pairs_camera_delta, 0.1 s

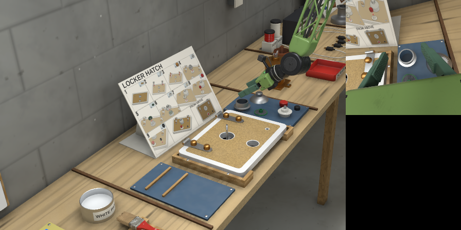R 293 -103 1952, -68 37 63, 46 -45 76, 85. Base. Camera 979, -7 -87 -48

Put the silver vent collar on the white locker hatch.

position x=-9 y=+18 z=+16 rotation rx=+0.3 ry=+0.1 rz=-0.3 grip=-15 | base forward=+0 left=+0 turn_left=+0.0
